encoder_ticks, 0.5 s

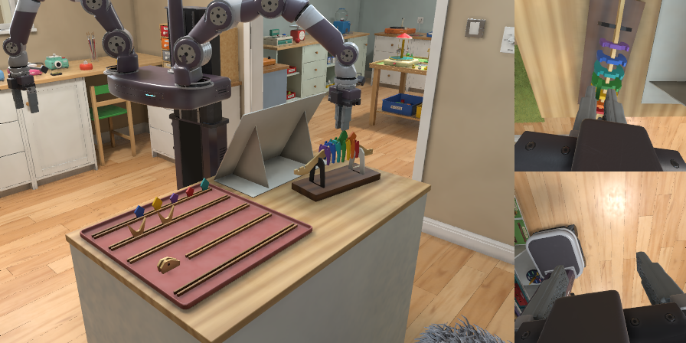R joints 43 22 28 103 0 27 -43, 321 -432 199, 0 0 -100, 0 -100 0, 94. L joints 112 43 21 65 0 51 -131, -125 652 213, 1 0 -100, -32 -95 0, 14. Torso joints 782. Base. Camera 1178 1270 650, -74 -54 -39, -59 81 0
2537,2302,2365,3219,2048,2354,1559,94,3322,2537,2286,2789,2053,2629,562,14,782,0,0,2048

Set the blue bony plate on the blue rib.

2537,2302,2365,3219,2048,2354,1559,94,3221,2366,2348,2957,2053,2569,675,14,782,0,0,2048
